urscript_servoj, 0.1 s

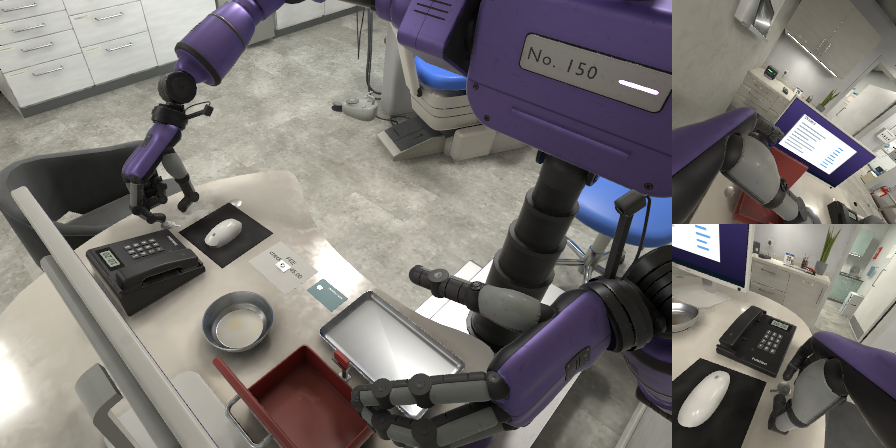R joints -52 97 31 92 120 -26 -7, 712 -709 27, 1 34 -94, 100 0 1, 19, tips 29 50 196, 29 114 198, 11 76 130, -17 70 116, -37 68 105. L joints 26 8 -15 134 24 -78 83, 729 61 329, 31 -89 -32, -93 -35 8, 168, tips 26 18 216, 37 -182 218, 7 -183 219, -22 -184 213, -49 -181 180. Torso joints 394. Camera 1022 234 828, -51 -52 -68, -72 70 1
servoj([-0.9010, 1.6958, 0.5431, 1.6116, 2.0976, -0.4536, -0.1266]) # right
rq_move(227) # right
set_thumb([0.029, 0.050, 0.196]) # right
set_index([0.029, 0.114, 0.198]) # right
set_middle([0.011, 0.076, 0.130]) # right
set_ring([-0.017, 0.070, 0.116]) # right
set_little([-0.037, 0.068, 0.105]) # right
servoj([0.4585, 0.1347, -0.2586, 2.3345, 0.4125, -1.3619, 1.4510]) # left
rq_move(0) # left
set_thumb([0.026, 0.018, 0.216]) # left
set_index([0.037, -0.182, 0.218]) # left
set_middle([0.007, -0.183, 0.219]) # left
set_ring([-0.022, -0.184, 0.213]) # left
set_little([-0.049, -0.181, 0.180]) # left
set_torso([0.394])

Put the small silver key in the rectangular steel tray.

servoj([-0.9188, 1.7030, 0.5519, 1.5999, 2.1228, -0.4493, -0.1489]) # right
rq_move(231) # right
set_thumb([0.029, 0.052, 0.196]) # right
set_index([0.029, 0.111, 0.198]) # right
set_middle([0.011, 0.077, 0.130]) # right
set_ring([-0.018, 0.070, 0.116]) # right
set_little([-0.037, 0.068, 0.104]) # right
